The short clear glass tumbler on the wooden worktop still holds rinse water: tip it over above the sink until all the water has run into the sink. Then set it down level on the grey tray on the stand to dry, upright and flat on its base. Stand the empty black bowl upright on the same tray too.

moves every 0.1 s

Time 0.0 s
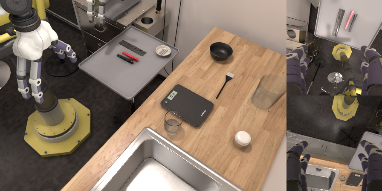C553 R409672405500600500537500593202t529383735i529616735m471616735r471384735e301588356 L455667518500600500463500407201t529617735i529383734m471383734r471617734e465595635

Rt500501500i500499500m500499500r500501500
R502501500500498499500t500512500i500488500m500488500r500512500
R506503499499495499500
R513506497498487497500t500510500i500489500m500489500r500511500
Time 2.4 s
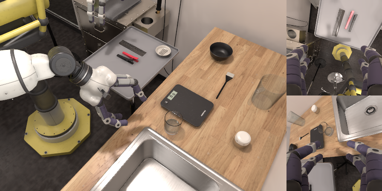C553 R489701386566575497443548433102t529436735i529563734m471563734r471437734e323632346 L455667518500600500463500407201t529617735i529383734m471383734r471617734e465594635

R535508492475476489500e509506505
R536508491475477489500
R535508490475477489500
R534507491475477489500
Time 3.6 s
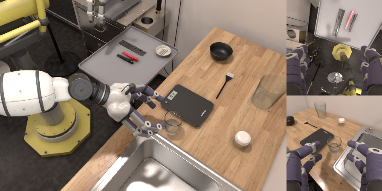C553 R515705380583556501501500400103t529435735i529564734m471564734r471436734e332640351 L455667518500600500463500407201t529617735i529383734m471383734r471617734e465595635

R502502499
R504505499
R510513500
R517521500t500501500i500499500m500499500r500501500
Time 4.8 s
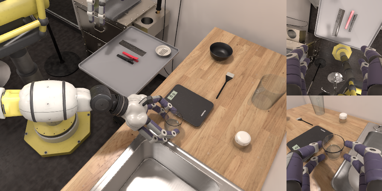C553 R531723379583556501502500400075t529448734i529549734m471549734r471451734e346655362 L455667518500600500463500407201t529617735i529383734m471383734r471617734e465594635

Rt500505501i500496501m500496501r500504501
Rt500498500i500501501m500496501r500504501
Rm500495500r500505500
Rm500495500r500505500
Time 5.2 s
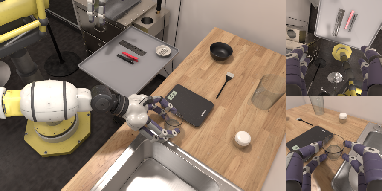C553 R531723379583556501501500400075t529448734i529548735m471544735r471456735e346655363 L455667518500600500463500407201t529617735i529383734m471383734r471617734e465595635

R501500500m500495500r500505500
Rm500495500r500501500
Rm500495500
Rt500506499i500491498m500492498r500509498
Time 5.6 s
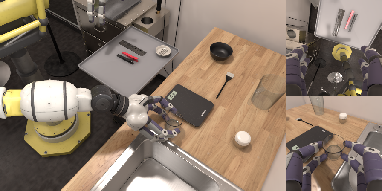C553 R531723379583556501501500400076t529447734i529548735m471540735r471456735e347655363 L455667518500600500463500407201t529617735i529383734m471383734r471617734e465595635

Rt500513498i500481496m500482495r500520495
Rt500519496i500472492m500473491r500530491
Ri500473493
R499498500
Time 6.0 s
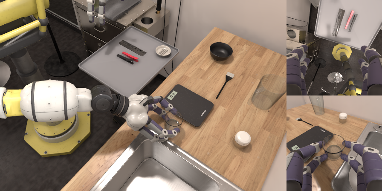C553 R531723379583556501501500400068t530452734i529545734m471538734r471459734e347655363 L455667518500600500463500407201t529617735i529383734m471383734r471617734e465595635

R499496499
R498488494
R496479488
R492471477500501500500
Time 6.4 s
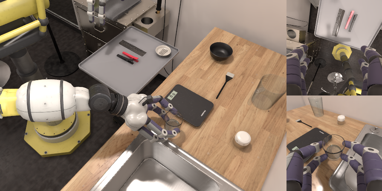C553 R530717376583556500501500400068t529451734i529545734m471538734r471459734e345653361 L455667518500600500463500407201t529617735i529383734m471383734r471617734e465595635

R487469466
R483473454501503501500
R481481447503505501500
R480490442504506501500
